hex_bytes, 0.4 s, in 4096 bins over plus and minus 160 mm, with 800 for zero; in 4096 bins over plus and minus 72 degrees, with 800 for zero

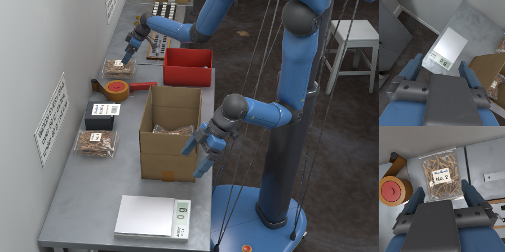R -278 1203 1953, -50 86 3, 6 0 100, 94. L 30 1009 1029, -54 82 -21, -36 0 93, 94. Base. Camera 2112, 1 64 77, 100 -2 0

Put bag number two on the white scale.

83680EACF82C7FF7B76D2800800800800800800000805803800
